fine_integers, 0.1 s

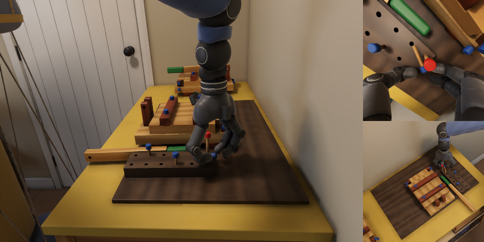R 757 -460 50, 0 0 -100, 91 40 0, 26, tips 0 -25 159, 15 23 160, -15 24 160. Base. Camera 605 -980 394, 12 91 -40, 98 -17 -8
75673,-45987,5020,-17134,-26309,-46,2592,0,-2492,15855,1517,2342,16038,-1517,2360,16001,0,0,0

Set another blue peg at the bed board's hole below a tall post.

75729,-45953,4634,-17132,-26311,-48,2562,0,-2472,15850,1517,2331,16046,-1517,2349,16009,-3,-3,-4
